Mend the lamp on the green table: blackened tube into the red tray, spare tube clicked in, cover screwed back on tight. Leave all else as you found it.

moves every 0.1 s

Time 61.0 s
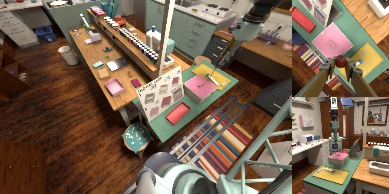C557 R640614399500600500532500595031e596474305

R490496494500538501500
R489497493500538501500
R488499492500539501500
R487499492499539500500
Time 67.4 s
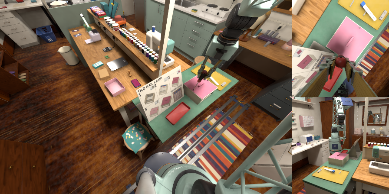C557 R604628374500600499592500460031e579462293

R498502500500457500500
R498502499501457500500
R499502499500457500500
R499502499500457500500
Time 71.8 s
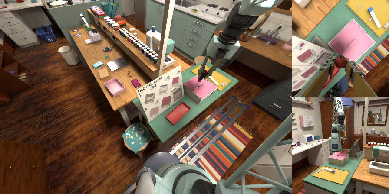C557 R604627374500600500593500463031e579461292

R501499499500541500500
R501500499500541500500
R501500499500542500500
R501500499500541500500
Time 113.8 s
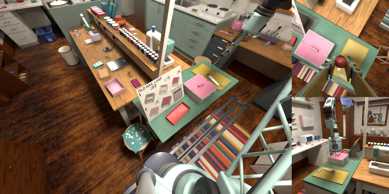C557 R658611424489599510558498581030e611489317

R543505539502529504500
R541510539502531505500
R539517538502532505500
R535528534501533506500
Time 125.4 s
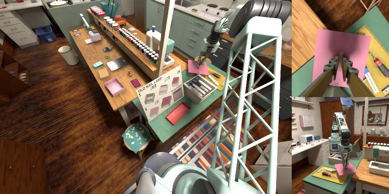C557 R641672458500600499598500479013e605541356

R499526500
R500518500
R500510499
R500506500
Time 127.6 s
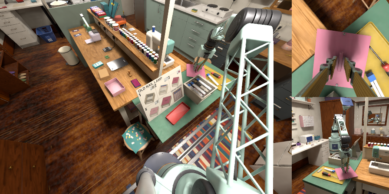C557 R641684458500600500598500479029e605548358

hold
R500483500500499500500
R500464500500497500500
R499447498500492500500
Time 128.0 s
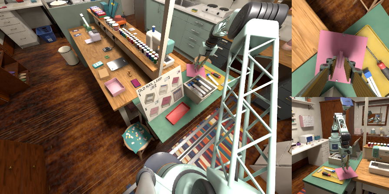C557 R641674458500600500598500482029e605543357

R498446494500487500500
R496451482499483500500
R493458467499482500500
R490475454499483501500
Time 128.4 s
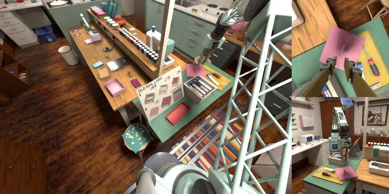C557 R639656448501600501600499506029e602524348

R488489446499484501500
R487498443498485501500
R487499442498486501500
R487499442497486501500
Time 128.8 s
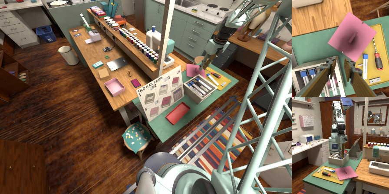C557 R634654424501600502596499527029e600503334

R487500442497486501500
R487501443497486501500
R488502445497486500500
R490509455497487500500
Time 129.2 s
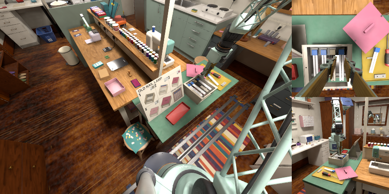C557 R629655402501600502588498547029e597489323

R492515468497489501500
R495517479497491501500
R497511486498494501500
R498506492498497501500
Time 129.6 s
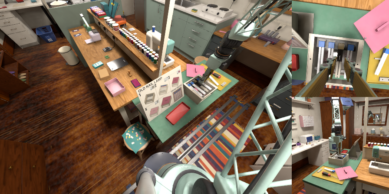C557 R627660393500600501582499557029e597487320

R500504495499498500500
R500502498499499500500
hold
hold
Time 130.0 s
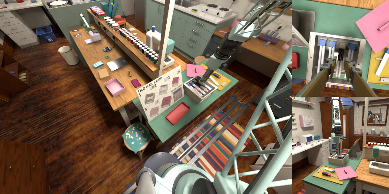C557 R626661392500600500582500558029e598487321

hold
R500515501
R500528501
R500532501
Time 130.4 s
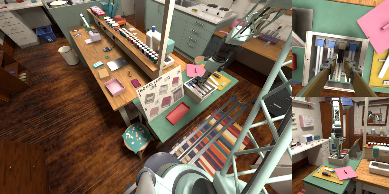C557 R626668392500600499582501558029e599490323

R500521500
R500510500
R500504500
hold
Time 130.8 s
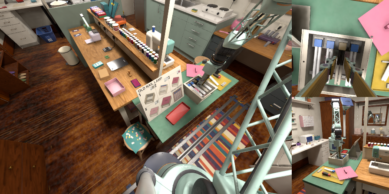C557 R626672393500600500582500558029e600494327

hold
R500500500500500500488
hold
hold
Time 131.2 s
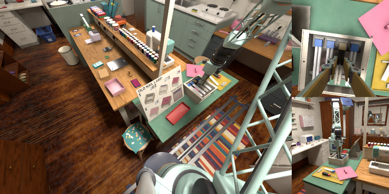C557 R626672392500600500582500557023e600494327

hold
hold
R500500500500500500493
hold
R500500500500500500504
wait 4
R500496500
R500490500
R500478500500499500500
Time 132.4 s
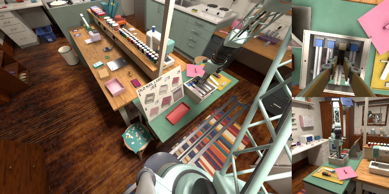C557 R626670392500600500582500558022e599493326

R498469498500497500500
R490464489500488500500
R480465478500479500500
R470477468499475500500
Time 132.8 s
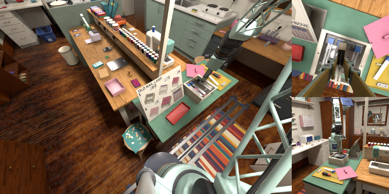C557 R621656386501600502568498573022e595482316

R464489461498475501500
R462498459498476501500
R462500458498477501500
R461500457498477501500
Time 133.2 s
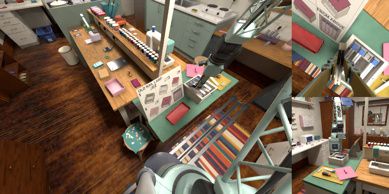C557 R605654369501600502539498592022e585472307

R461501458498476501500
R462500458498476501500
R462500458498476502500
R461500458498476502500
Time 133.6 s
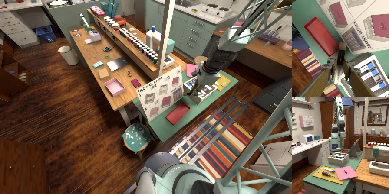C557 R589654352501600502505498600022e577465300

R461501457497475502500
R461502458498474501500
R463506459498473501500
R467518464498472501500
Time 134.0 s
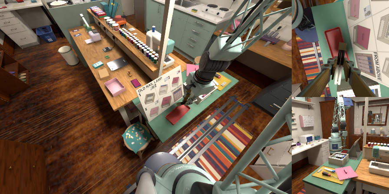C557 R574656335502600502467499594022e567460294

R473531471498471502500
R484538483498476502500
R494536492498483501500
R499529498499489501500
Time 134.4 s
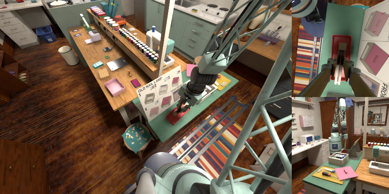C557 R568670328500600500439501579022e565468306

R499520499500493501500
R499510499501495500500
R499506499
R500502500500499500500
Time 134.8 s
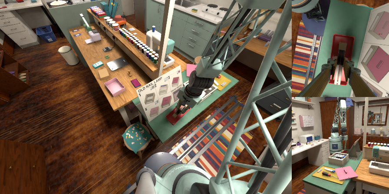C557 R568675328500600500435500576022e566473313

hold
R500500500
hold
hold
R499511500
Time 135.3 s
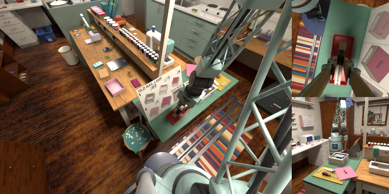C557 R568675328500600500434500576022e566473313

R498522500
R498527501
R499521500
R500516501
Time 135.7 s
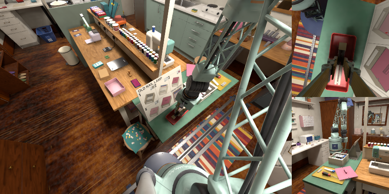C557 R567684328500600500435500576022e567482323

R500512500
R500506500
hold
hold
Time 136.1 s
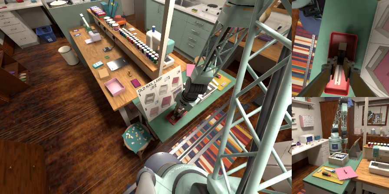C557 R567687328500600500435500576022e567485326

R500500500500500500511
hold
hold
hold
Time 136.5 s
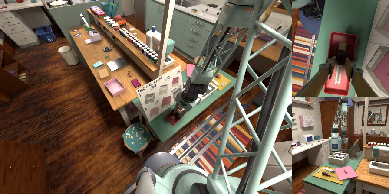C557 R567687328500600500435500576033e567485326

hold
hold
R500485500
R500468500500501500500
R500452499500506500500
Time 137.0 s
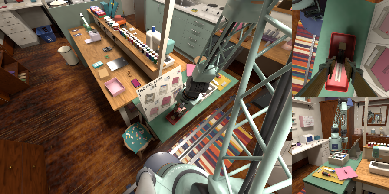C557 R567681328500600500435500576033e566479320

R500448501500510500500
R505447505499514500500
R512449511499518500500
R524462523499521500500
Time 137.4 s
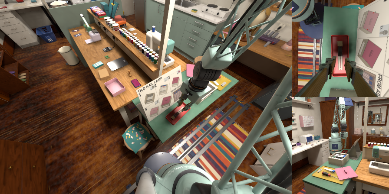C557 R569659330500600501451500587033e565462296

R535476531499522500500
R542491538499522500500
R543497539499521500500
R544500539500520499500
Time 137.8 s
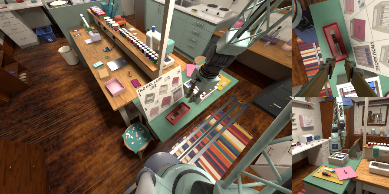C557 R584653344499600499479501598033e574462295

R545501540501520499500
R545501540501519498500
R544501540501518498500
R544501540501518498500
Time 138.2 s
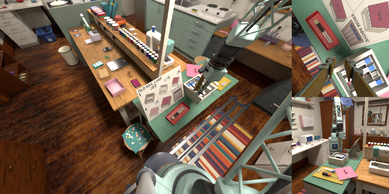C557 R602653360498600498506502600033e584468302

R545502540501518498500
R544502540502518498500
R544502540502517498500
R544500539502517498500
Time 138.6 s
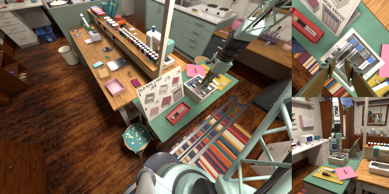C557 R620653377498600499531502595033e594476310

R544501540501517498500
R544502539501517498500
R545502540502516498500
R544502540502516498500
